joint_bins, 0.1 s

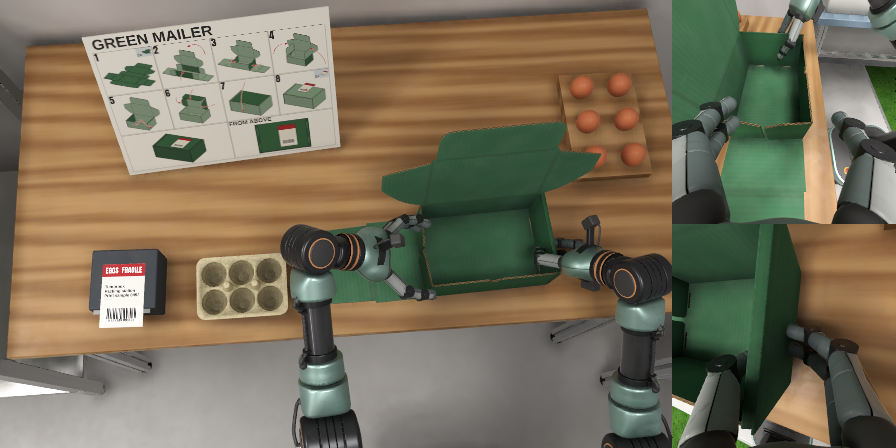R joints 21 0 105 19 -97 92, 593 -158 44, 44 33 -83, 16 -94 -29, 5, tips 0 -12 144, 12 10 145, -12 11 146. L joints 37 6 84 64 -107 25, 577 84 133, 1 -82 -57, -100 0 -1, 105, tips 0 63 146, 12 -59 147, -12 -58 147. Torso joints 620. Base. Camera 296 260 1322, 29 -3 -96, -9 -100 0

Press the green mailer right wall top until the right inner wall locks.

128 128 128 128 128 128 0 128 127 129 128 129 128 128 129 128 129 124 127 127 129 128 196 128 127 128 128 129 128 128 129 128 128 128 128 128
